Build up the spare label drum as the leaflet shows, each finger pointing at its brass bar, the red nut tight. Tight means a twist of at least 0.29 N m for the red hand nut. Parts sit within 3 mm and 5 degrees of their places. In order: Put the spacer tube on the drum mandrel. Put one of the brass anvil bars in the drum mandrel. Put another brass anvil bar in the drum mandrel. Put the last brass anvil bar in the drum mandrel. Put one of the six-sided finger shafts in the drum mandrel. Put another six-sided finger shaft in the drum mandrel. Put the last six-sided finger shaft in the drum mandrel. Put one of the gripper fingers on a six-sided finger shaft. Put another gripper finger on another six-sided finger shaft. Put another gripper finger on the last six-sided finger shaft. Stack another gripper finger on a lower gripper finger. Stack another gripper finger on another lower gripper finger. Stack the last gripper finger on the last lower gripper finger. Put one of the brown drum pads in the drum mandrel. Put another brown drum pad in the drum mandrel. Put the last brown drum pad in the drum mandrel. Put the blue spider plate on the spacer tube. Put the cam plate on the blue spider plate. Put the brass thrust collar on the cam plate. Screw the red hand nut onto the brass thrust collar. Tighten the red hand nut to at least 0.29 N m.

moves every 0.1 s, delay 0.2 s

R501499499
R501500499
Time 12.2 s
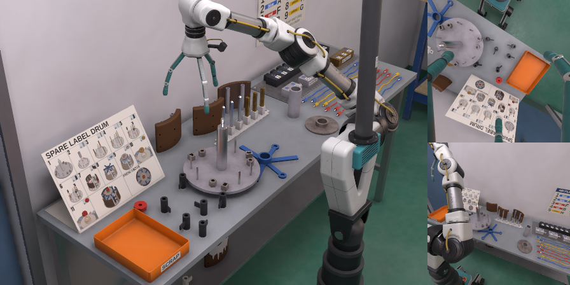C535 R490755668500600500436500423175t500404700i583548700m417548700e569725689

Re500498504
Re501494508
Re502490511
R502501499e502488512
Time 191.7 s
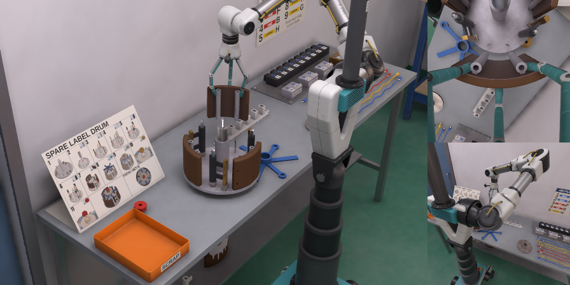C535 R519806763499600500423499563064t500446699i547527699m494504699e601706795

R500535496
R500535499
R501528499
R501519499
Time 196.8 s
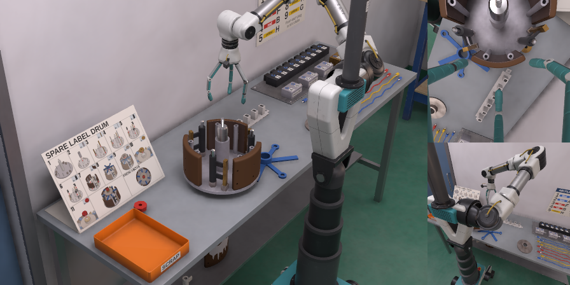C535 R519806759499600501423499564095t500431699i560534700m479512699e599704793

hold
hold
B499505500
B496516500
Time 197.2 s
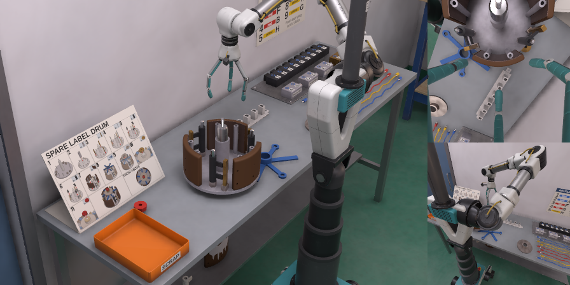C535 R519804759500600501424499564095t500431699i560534700m479512699e599703793

B493528500
B491540500
B489549501
B486557501
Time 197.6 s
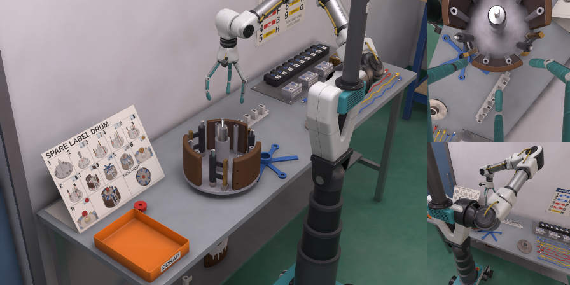C535 R516804753499600501424499564095t500431699i560534700m479512699e596703787

B485561501
B484564500
B484564500
B485563501
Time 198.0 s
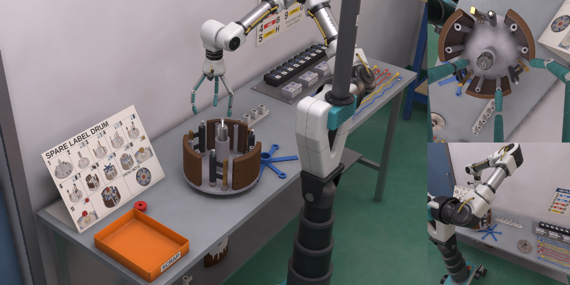C535 R502804725500600502423499564095t500431699i560534700m479512699e580703758

B486559501
B487553501
B489546500
B492537500
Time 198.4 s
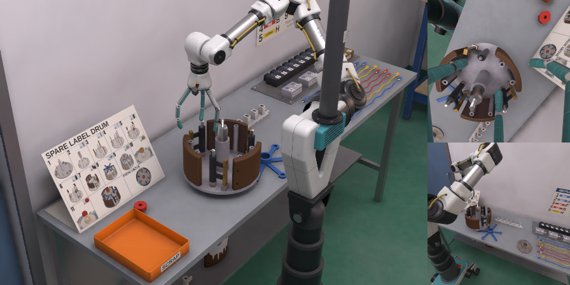C535 R490804702500600502423499564095t500431699i560534700m479512699e570703736

B494526500
B496513501
hold
hold
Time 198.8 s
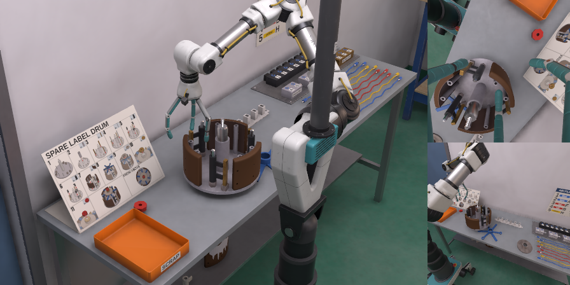C535 R484804690500600502423499564095t500431699i560534700m479512699e566703726

hold
hold
hold
hold
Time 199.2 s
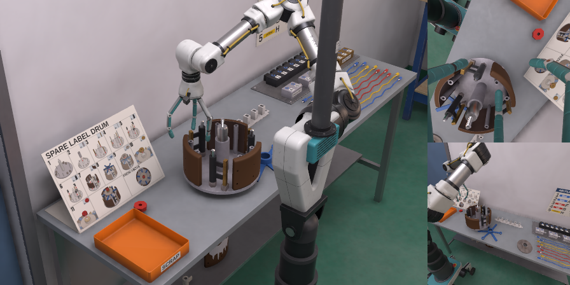C535 R486804692500600501423499564095t500431699i560534700m479512699e566703726

hold
hold
hold
hold
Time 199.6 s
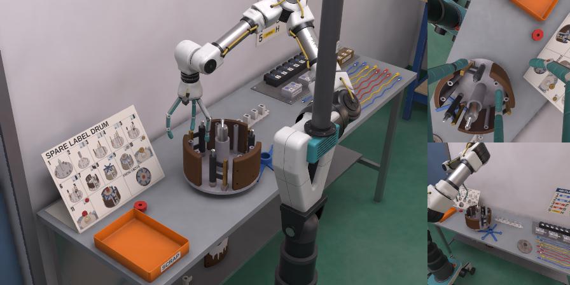C535 R485804691500600501423499564095t500431699i560534700m479512699e565703725

R506493500500498500500t500504500i498499500m481511500
R513487502500496500500t500510500i493496500
R528485507500490500500t500513500i490494500
R543487513500485500500t500513500i490494500
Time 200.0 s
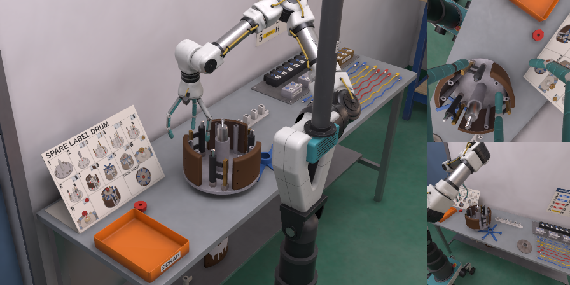C535 R486803692500600501422499563101t500434699i559534700m469518700e565703725

R557493520500480500500t500513500i490494500e560509526
R565497527500476500500t500506500i490495500e570517528
R567504532499474499500t500504500i496498500e574525528
R566509535499473499500t500501500m501500500e575535526
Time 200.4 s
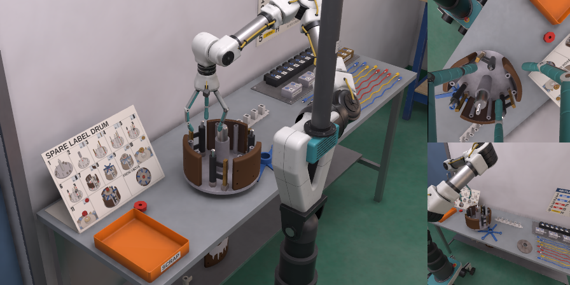C535 R501800697499600501412498548085t500451699i546526700m460523699e580704731

R562514538500474499500t500506500i495497500m506496500e574541522
R559518541500474499500t500501500i498499500m500500501e573547517
R555522544500474499500i498499500m498501500e570552512
R552526546500475499500e566556507
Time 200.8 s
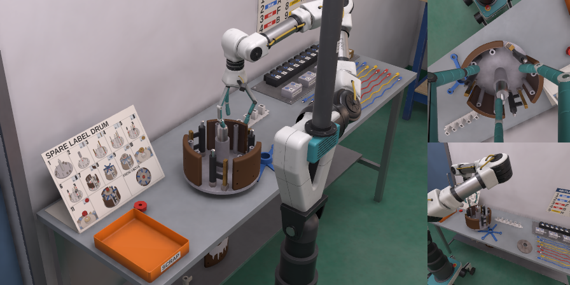C535 R523803710498600500402498518076t500456699i540523700m463521699e606714741

R548532548501475499500
R543536548501476499500e554562499
R538542547501478499500e544560496
R533547546501480499500e538555493
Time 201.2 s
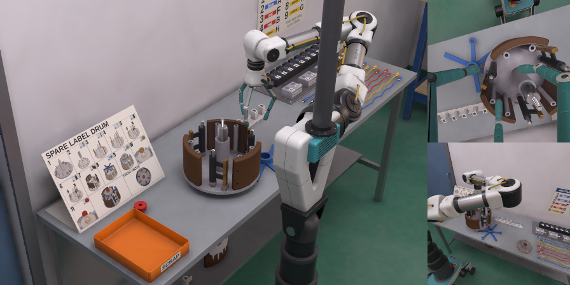C535 R543815729498600499401498484080t500454699i540523700m460523699e634738744

R528554542501483499500
R523560535501486499500
R516566525501490499500
R510570516501493500500
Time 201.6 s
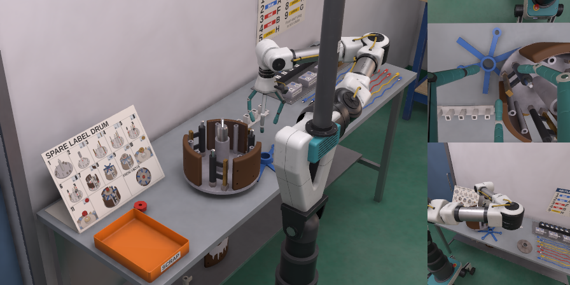C535 R553830743499600498407499465080t500454699i540523700m460523699e643752742

R505567507
R502560502
R500545499
R500532498
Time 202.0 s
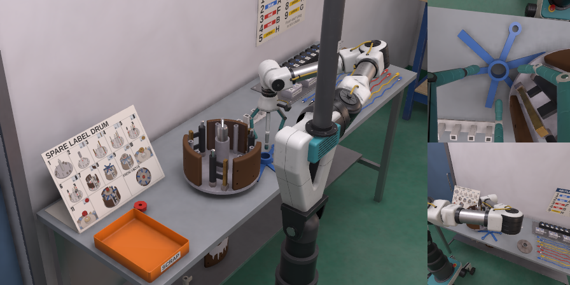C535 R556857749500600498410499457080t500454699i540523700m460523699e644759742

R499516498
hold
R500501498501500500500
hold
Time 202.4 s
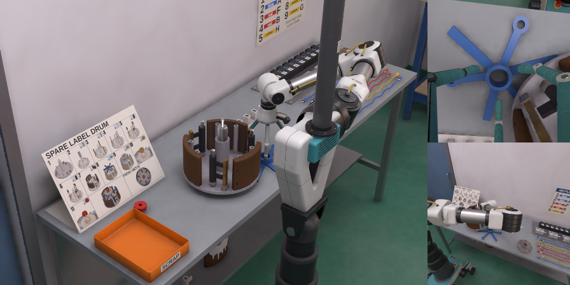C535 R556865749500600498410499457080t500454699i540523700m460523699e642760743

hold
R499505499t500503500i498499500m502499500
R498511499t500505500i496497500m504497500e499506500
R499516499e498510500
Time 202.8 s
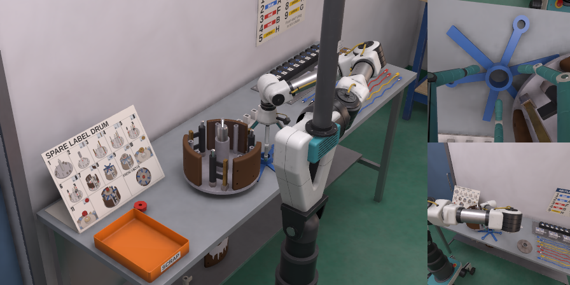C535 R556865749500600499410500457079t500454699i540523700m460523699e642760744

R499516499t500505500i496497500m504498500e500511500
R500511499501500501500t500505500i495498500m504498500
Rt500505500i495498500m504498500
Rt500504500i495498500m504498500
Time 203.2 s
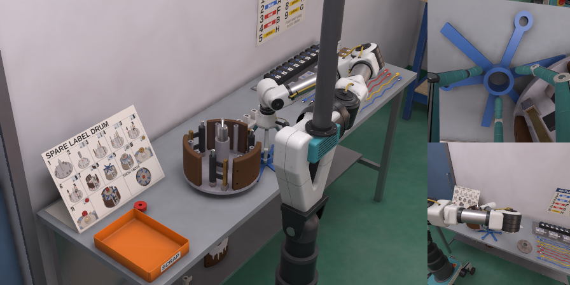C535 R556871749500600499410500457068t500460699i535520700m464521699e640763744

Rt500504500i496497500m504498500
Rt500504500i496497500m504498500
Rt500504500i496497500m504498500
Rt500504500i495497500m504498500
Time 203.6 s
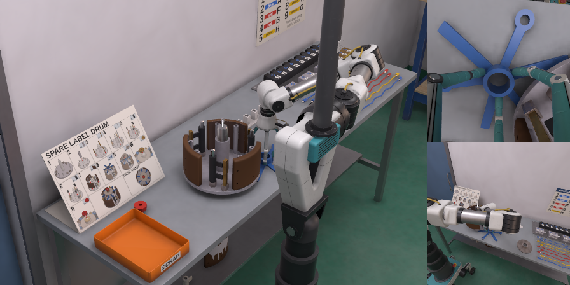C535 R556872749499600500410499457056t500466699i529517700m469518699e641764744

Rt500499500i499500500m504497500
Rm500499500
Rt500511498i486492496m512493497
Rt500522495i473484491m525486492
Rt500529491i463479485m535480486
hold
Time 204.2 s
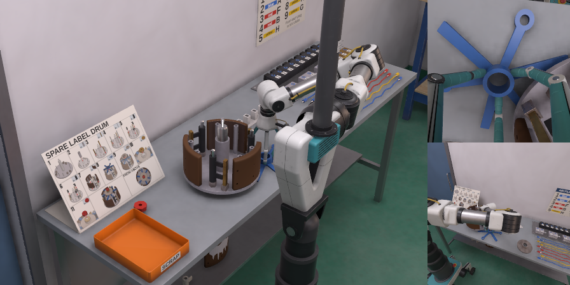C535 R556872749499600500410499457048t500470699i526516699m474516699e641764744

R499498498
Rt500526492
R499498498
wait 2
R503494502
R506490506
R511489511
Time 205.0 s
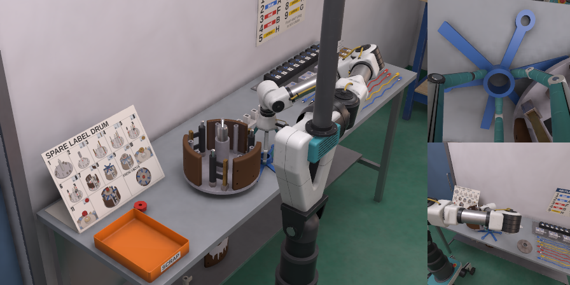C535 R555872749499600500410499457047t500470698i526516699m474516699e641764744

R514492514
R516495517
R516496518
R516497518
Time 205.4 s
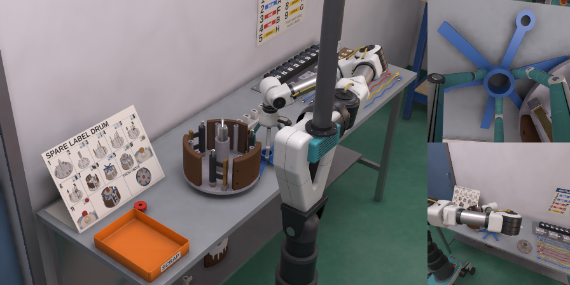C535 R558869752499600500410499457047t500471698i526516699m474516699e644763742

R516497517
R516498517
R515497516
R511491511
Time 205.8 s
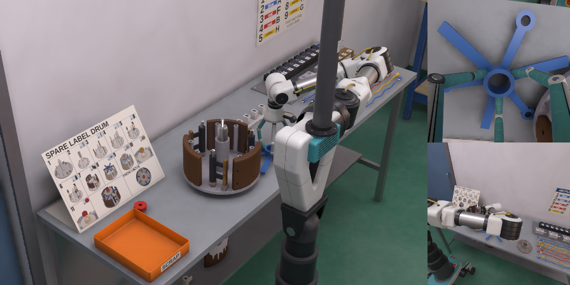C535 R565869760499600500410499457047t500471698i526516699m474516699e649764739

R506483506
R502473501
R501465499
R500453499
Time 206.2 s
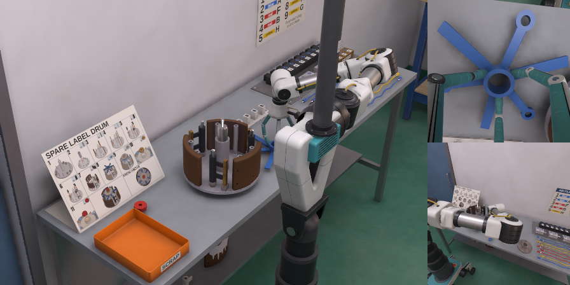C535 R568867764499600500410499457047t500471698i526516699m474516699e652764738

R499442498500500499500
R498432497500501499500m535480486
R496427495500502499500
R490426491500504500500
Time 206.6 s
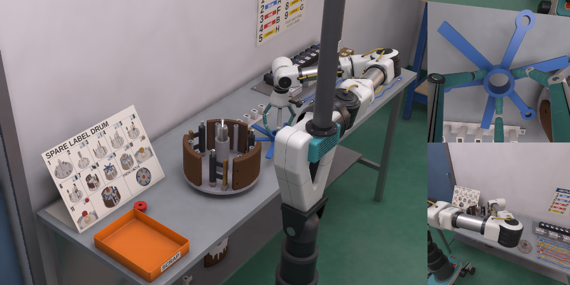C535 R568850764499600500410500457047t500471698i526516699m474516699e655763736

R482428487500507500500
R473432481500512500500
R465438475500516499500e470477516
R458445469499519499500e465471518
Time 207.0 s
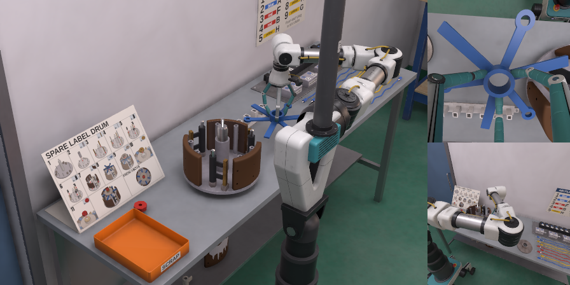C535 R564825762499600500407499463047t500471698i526516699m474516699e652759738

R452452465500521499500e460467518
R448460462500524500500e456466516
R445467460500525500500
R442475459499526500500
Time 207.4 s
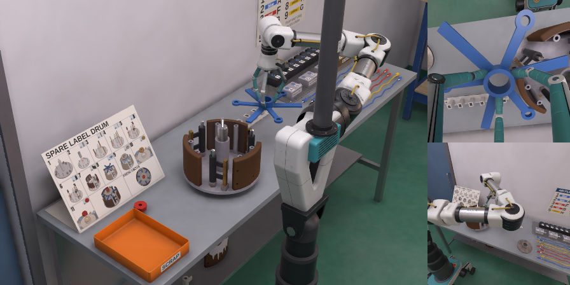C535 R552809753500600500402500482047t500471698i526516699m474516699e642751743

R441481458500527500500
R441490457500527501500
R443498458500527501500e446478503
R452509465500522501500e454485501
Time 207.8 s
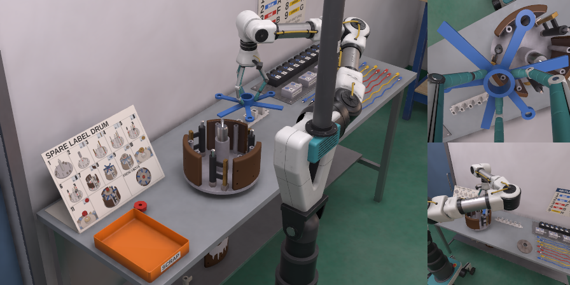C535 R530799738501600500401501516047t500471698i526516699m474516699e616736748

R464518473500517501500e465492500
R480525484500510501500
R492528492
R499525497
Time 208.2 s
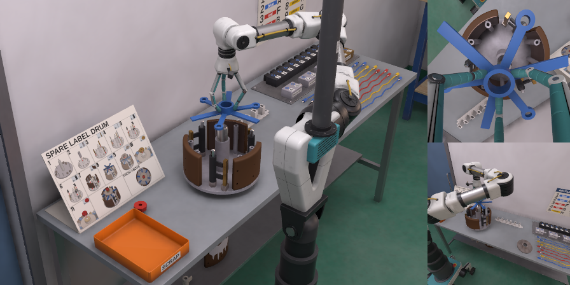C535 R514802727501600501408500539047t500471698i526516699m474516699e603732748

R501519499
R500509499
R500503498
hold
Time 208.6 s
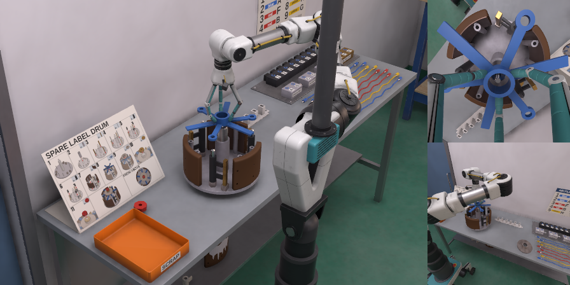C535 R512812726500600500410500543047t500471698i526516699m474516699e600736750

hold
R502501497500500501500
R503504497500500502500
R503507497
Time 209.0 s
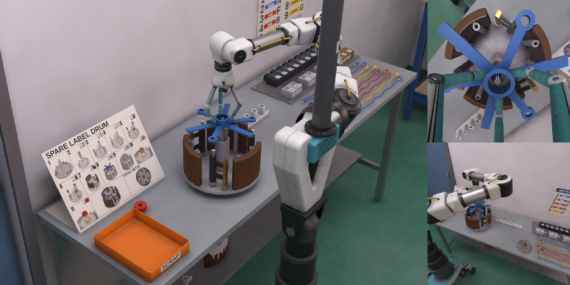C535 R512813726500600500410500543047t500471698i526516699m474516699e600736750

R501508498
R500513498
R499518498
R500526498
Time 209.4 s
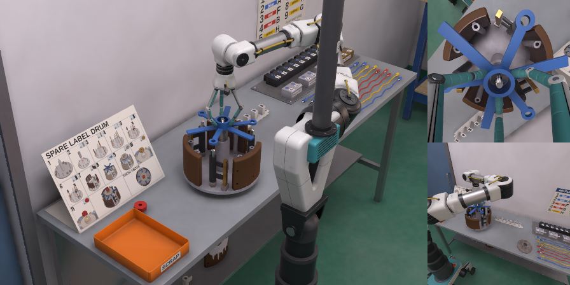C535 R513816725498600500410498543047t500471698i526516699m474516699e602738750

R500529498e501512503
R501526498
R500518498500500501500
R500509498
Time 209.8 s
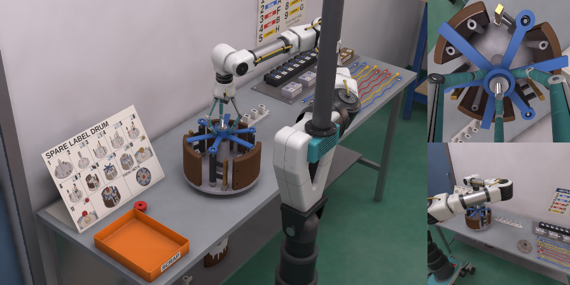C535 R513825725498600500410498543047t500471698i526516699m474516699e601741751

Rt500525493i463479485m536481486
hold
hold
Rt500513497i481489494m519490495
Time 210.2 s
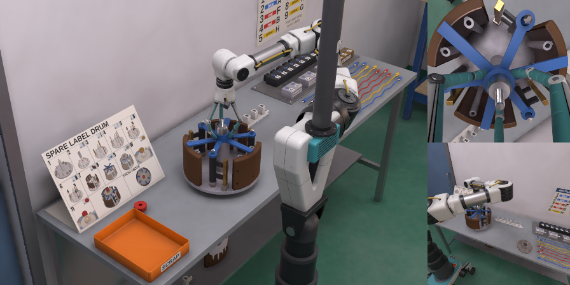C535 R513829725497600500410498543049t500470698i526517700m473517699e601743751

R500499498t500500499i500500501m500500501
R500498498t500499500i501500500m499500500
R500497498t500499500i501501500m499501500
R500492499t500499500i501501499m499501499
R500484499t500498500i502501500m499501500
R500470499t500490501i508504500m493503500
R501459498t500486501i512505500m489505500
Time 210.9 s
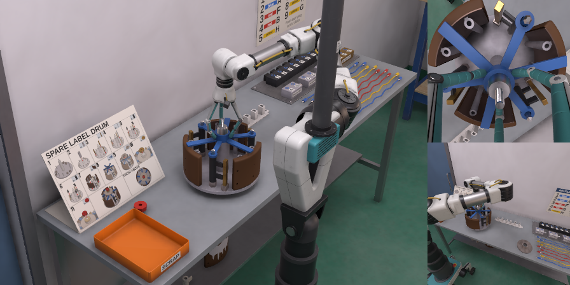C535 R513827725497600500410498543053t500468698i528518699m471518699e601743751

R502451499t500489501e507481495
R506449502e510480494
R516457512
R529469522
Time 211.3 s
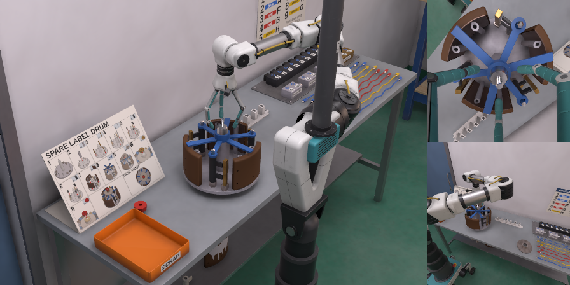C535 R513814725497600500410497543078t500454699i539523699m461523699e603738750

R543486534
R553499542
R558509546500500499500
R559515546e559530489
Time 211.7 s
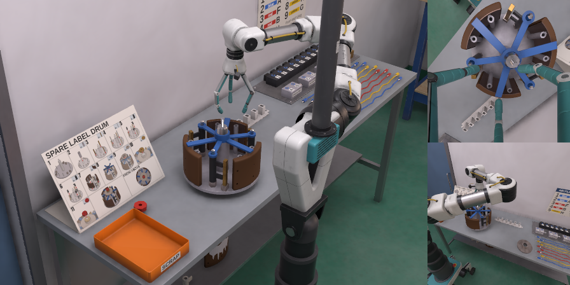C535 R523804734497600500410497543079t500454700i540523699m460523699e613736749

R558519546e555530486
R557522545e553530483
R557525544
R556527544
